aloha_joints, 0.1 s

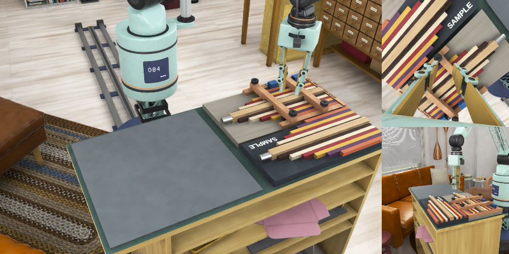R joints -24 37 101 0 42 72, 741 321 178, 1 0 -100, -74 -67 -1, 40. Torso joints 100. Camera 1735 -456 927, -74 29 -61, 37 93 0
[-0.425, 0.641, 1.756, -0.005, 0.734, 1.261, 0.23, 0.100]

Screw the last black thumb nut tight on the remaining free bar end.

[-0.424, 0.596, 1.792, -0.004, 0.756, 1.259, 0.23, 0.100]
